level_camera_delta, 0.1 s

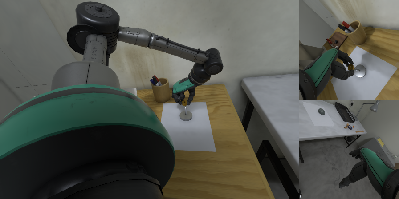R 420 196 -270, 0 100 0, 92 0 39, 96, tips 15 -12 123, 21 106 124, 4 106 125, -13 107 122, -28 104 102. L 74 388 473, 0 100 0, 84 0 -54, 15, tips 15 -29 125, 24 -58 126, 5 -60 125, -10 -42 56, -22 -42 51. Base. Head 67 32. Camera 461, -12 59 80, 98 20 0

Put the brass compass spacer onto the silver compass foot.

R500500500 L501505500500500500486t502481494i498510496m500507497r499500501l500500500 B500500500
